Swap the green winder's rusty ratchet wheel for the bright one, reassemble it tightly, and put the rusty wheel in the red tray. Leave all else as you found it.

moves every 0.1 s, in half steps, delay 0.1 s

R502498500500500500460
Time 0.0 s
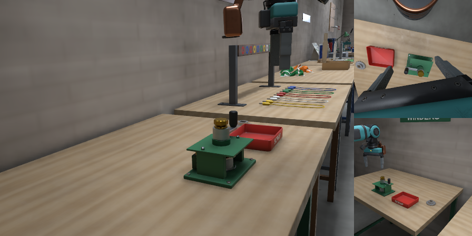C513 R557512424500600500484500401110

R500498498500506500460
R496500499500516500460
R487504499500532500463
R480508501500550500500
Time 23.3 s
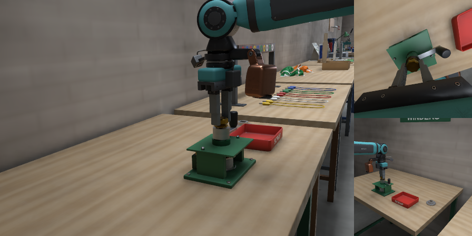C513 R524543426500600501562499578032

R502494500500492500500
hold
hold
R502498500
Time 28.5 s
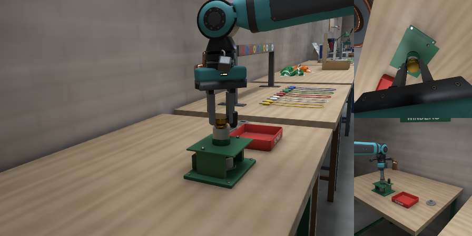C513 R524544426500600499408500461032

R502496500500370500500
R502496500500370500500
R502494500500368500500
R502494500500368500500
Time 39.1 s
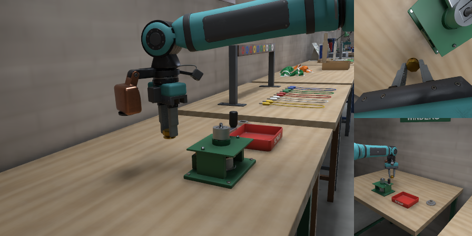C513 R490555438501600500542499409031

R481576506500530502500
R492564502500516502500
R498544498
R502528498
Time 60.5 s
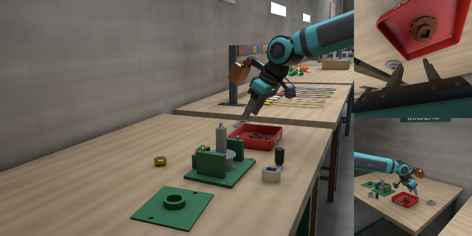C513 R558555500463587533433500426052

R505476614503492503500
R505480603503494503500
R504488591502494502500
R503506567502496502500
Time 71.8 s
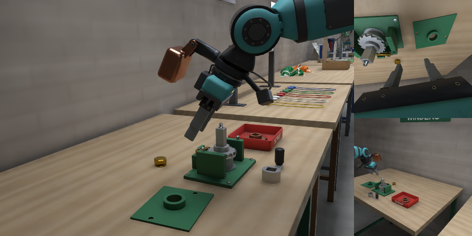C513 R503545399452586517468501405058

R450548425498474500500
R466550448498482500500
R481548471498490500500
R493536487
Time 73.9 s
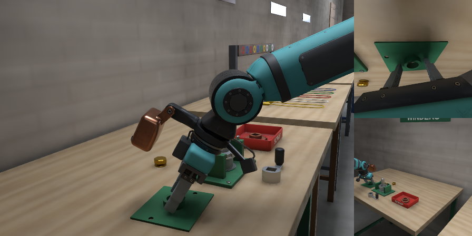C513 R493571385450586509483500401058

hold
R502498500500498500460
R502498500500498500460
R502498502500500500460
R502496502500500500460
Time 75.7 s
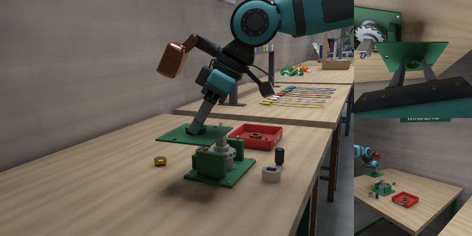C513 R509537408451586511477499403042

R565458588502508500500
R559478579500508500500
R542510558
R526536533500504500500
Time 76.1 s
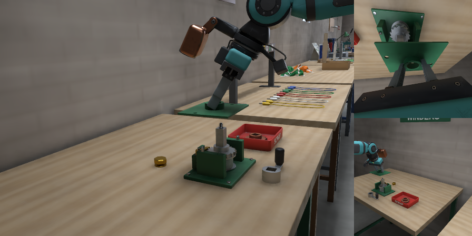C513 R521531423451586513473499404042

R513540513
R507528503
R504514499
hold
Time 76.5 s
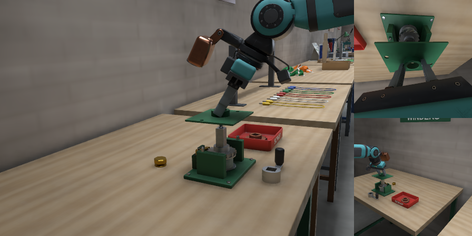C513 R523538426452586514471500404042

hold
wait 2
R502500500
R502506500502500502500
R502510500
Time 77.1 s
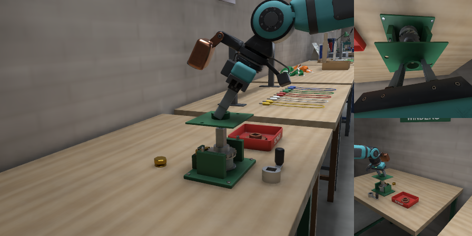C513 R523539426451586514471500404042

R502510498
R502510498
R502510498
R502510500
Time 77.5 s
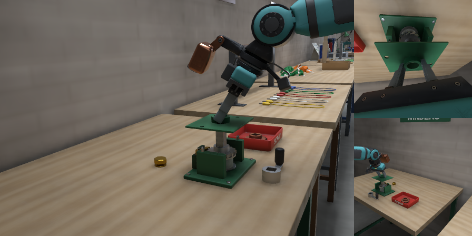C513 R523541426451586515471500404042

R504508499
R504508499
R502510498
R502510498
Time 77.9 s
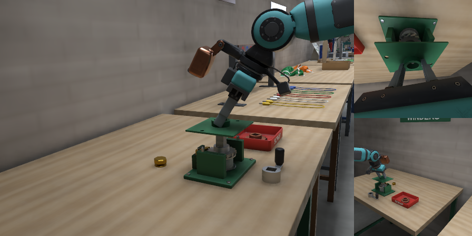C513 R523544426451586515471500404042

R502512500
R502510500
R502510500
R502508500
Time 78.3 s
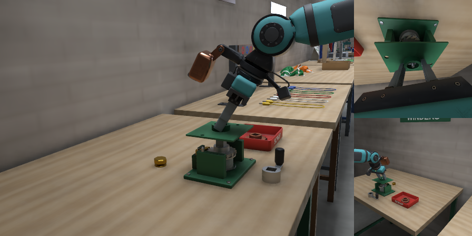C513 R523546426451586515471500404042

R502510500
R502510500
R502510498
R503510497
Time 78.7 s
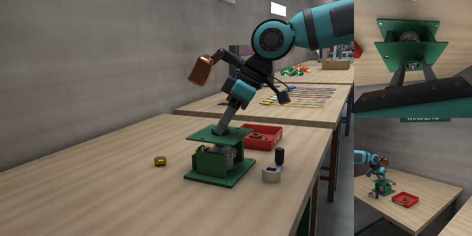C513 R523549426451586515471500404042

R503510497
R502510500
R502510500
R502510500
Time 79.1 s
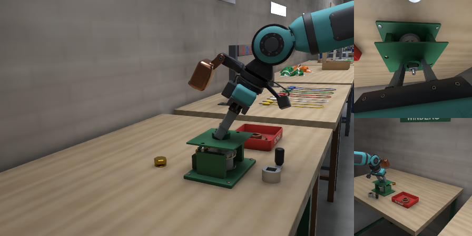C513 R523551426451586515471500404042

R502510500
R502510500
R502510500
hold
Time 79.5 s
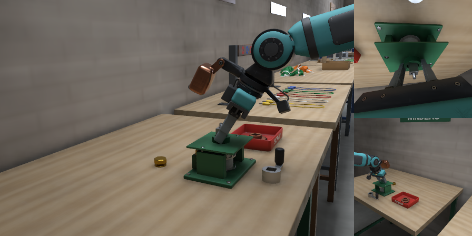C513 R523553426451586515471500404042

hold
hold
R502498498500500500514
hold
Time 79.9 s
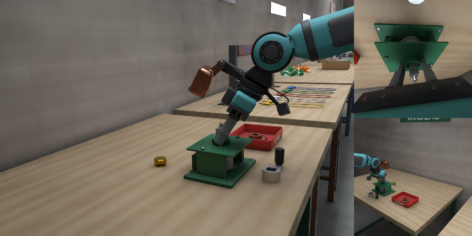C513 R523554426451586515471500404042

hold
hold
R502494500
R502484500
R502466500
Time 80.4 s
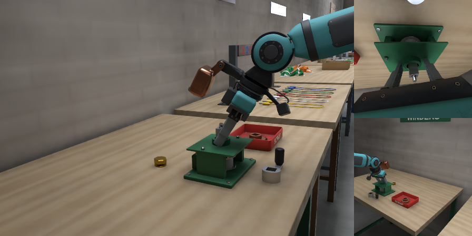C513 R523554426451586515471500404056

R502440500
R507420496
R531430481500502498500
R561458460499504496500
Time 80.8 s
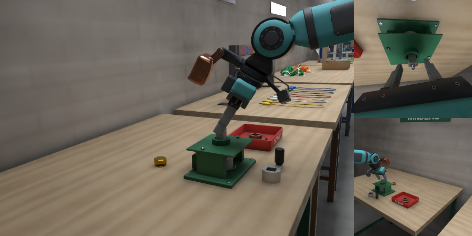C513 R523544426451586515471500404056

R584500444499506494500
R593530438499506494500
R589546441497506495500
R578550447497504495500
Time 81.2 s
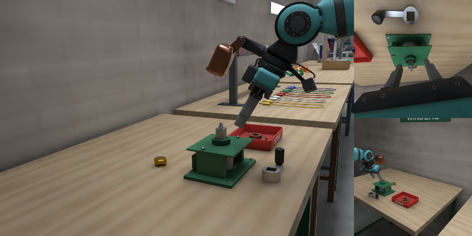C513 R538544416455588516468501405056

R559552462497504495500
R537552475499502496500
R520542487
R509528494
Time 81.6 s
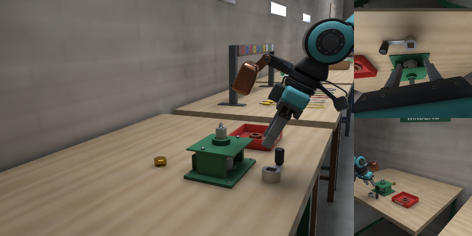C513 R547554410457589516466500406056

R504514499
hold
hold
hold
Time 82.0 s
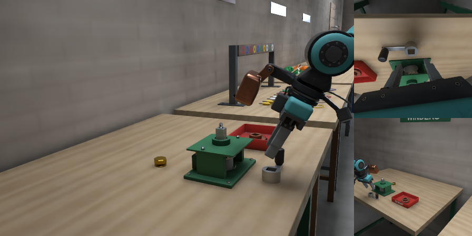C513 R548557410457589516466500406056

R502506500
R502518498
R502534498
R502544498498500500500
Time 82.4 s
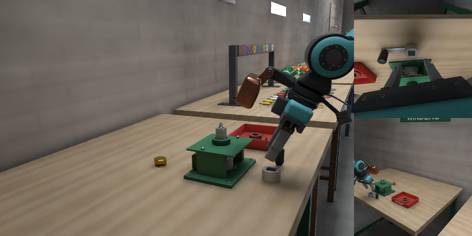C513 R548560409457589516466500406056

R504546499
R504540499
R502528500
R502518500
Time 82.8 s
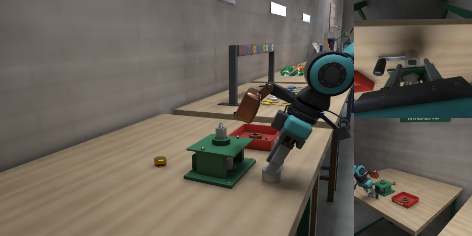C513 R548568409457589515466500406056

hold
R502502500
hold
hold
hold
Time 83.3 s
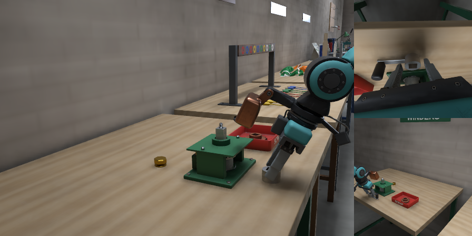C513 R548569409457589515466500406056

R502498500500500500460
R502498500500500500460
R502498500500500500460
R502496500500500500490
R502494500500500500490
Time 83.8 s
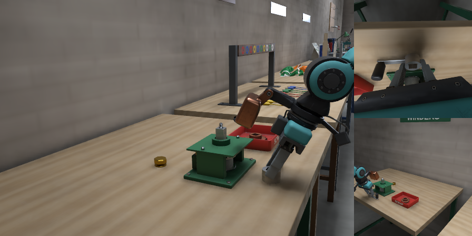C513 R548569409457589515466500406039

R502484500500500500490
R500470500
R498446500
R493424504
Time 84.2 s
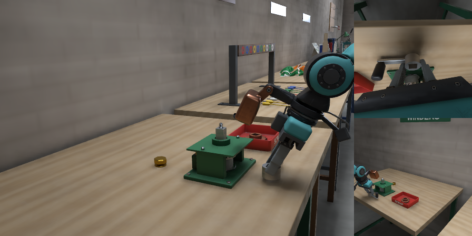C513 R548565409457589515466499406038

R484404512
R472394521
R458396530
R445404537
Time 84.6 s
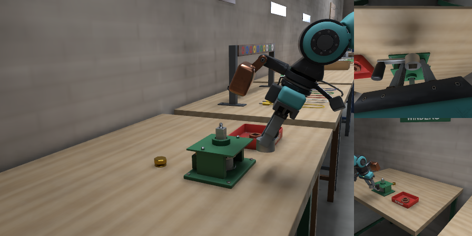C513 R543547413458589515466499406038

R432416546502502500500
R427428549
R427444549
R434460546
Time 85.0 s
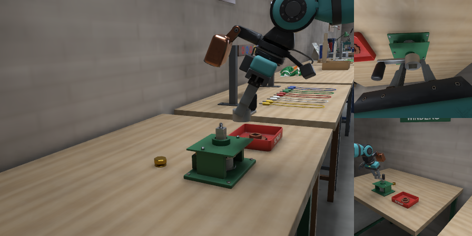C513 R530534421458590515465500406038

R452490533
R470514521
R486526509
R497522503500502502500
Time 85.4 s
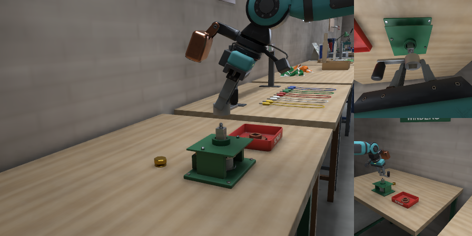C513 R523535426458589516465500406038

hold
hold
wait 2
R502500500
R502504500502500498500
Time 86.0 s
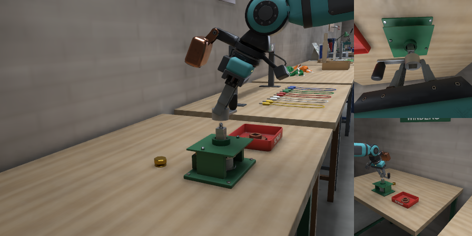C513 R523537426457589516464500407038

R502508500503500497500
R502510498
R502510498504498499500
R502508500
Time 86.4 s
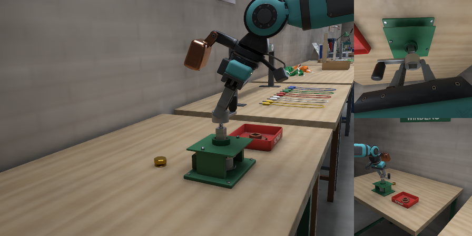C513 R523539426459589517464501407038

R502508500503500497500
R502510500
R502510500502500500500
R504510499
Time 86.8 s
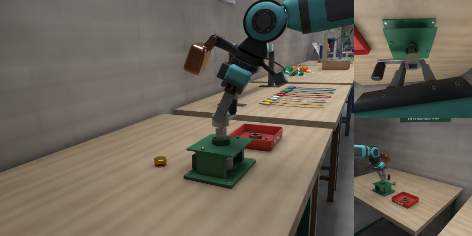C513 R523541426460590518465503406038

R504508499
R503508497
R502508500
R502510500
